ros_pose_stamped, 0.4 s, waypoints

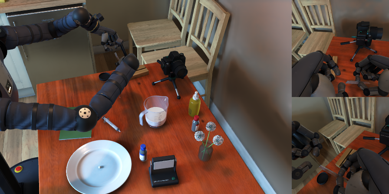R 597 125 978, -49 62 -61, 83 54 -13, 0, tips 18 37 106, 19 52 108, 6 43 71, -10 41 64, -22 39 57. L 582 160 1030, 15 -42 -89, -83 -55 12, 8, tips 17 -31 107, 18 -63 107, 6 -44 75, -10 -40 66, -22 -39 59. Base. Camera 407 -983 1782, 20 71 -68, 96 -28 -1
right_pose: {position: {x: 0.5972, y: 0.1253, z: 0.9779}, orientation: {x: -0.455, y: -0.772, z: -0.160, w: 0.414}}
right_gripper: {position: 0.0000}
right_thumb: {thumb_x: 0.0177, thumb_y: 0.0367, thumb_z: 0.1064}
right_index: {index_x: 0.0190, index_y: 0.0522, index_z: 0.1080}
right_middle: {middle_x: 0.0065, middle_y: 0.0433, middle_z: 0.0713}
right_ring: {ring_x: -0.0101, ring_y: 0.0408, ring_z: 0.0636}
right_little: {little_x: -0.0216, little_y: 0.0394, little_z: 0.0574}
left_pose: {position: {x: 0.5820, y: 0.1595, z: 1.0301}, orientation: {x: 0.864, y: -0.448, z: 0.169, w: 0.156}}
left_gripper: {position: 0.0078}
left_thumb: {thumb_x: 0.0173, thumb_y: -0.0307, thumb_z: 0.1066}
left_index: {index_x: 0.0179, index_y: -0.0631, index_z: 0.1073}
left_middle: {middle_x: 0.0063, middle_y: -0.0438, middle_z: 0.0746}
left_ring: {ring_x: -0.0101, ring_y: -0.0400, ring_z: 0.0661}
left_little: {little_x: -0.0216, little_y: -0.0391, little_z: 0.0595}
base: {forward: 0.0000, left: 0.0000, turn_left: 0.000}

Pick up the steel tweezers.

right_pose: {position: {x: 0.5973, y: 0.1251, z: 0.9778}, orientation: {x: -0.454, y: -0.772, z: -0.160, w: 0.414}}
right_gripper: {position: 0.0003}
right_thumb: {thumb_x: 0.0181, thumb_y: 0.0377, thumb_z: 0.1061}
right_index: {index_x: 0.0189, index_y: 0.0508, index_z: 0.1072}
right_middle: {middle_x: 0.0064, middle_y: 0.0433, middle_z: 0.0713}
right_ring: {ring_x: -0.0102, ring_y: 0.0410, ring_z: 0.0635}
right_little: {little_x: -0.0213, little_y: 0.0394, little_z: 0.0573}
left_pose: {position: {x: 0.5909, y: 0.1394, z: 1.0017}, orientation: {x: 0.870, y: -0.433, z: 0.185, w: 0.144}}
left_gripper: {position: 0.0082}
left_thumb: {thumb_x: 0.0173, thumb_y: -0.0300, thumb_z: 0.1066}
left_index: {index_x: 0.0179, index_y: -0.0633, index_z: 0.1074}
left_middle: {middle_x: 0.0063, middle_y: -0.0437, middle_z: 0.0750}
left_ring: {ring_x: -0.0104, ring_y: -0.0402, ring_z: 0.0658}
left_little: {little_x: -0.0210, little_y: -0.0393, little_z: 0.0602}
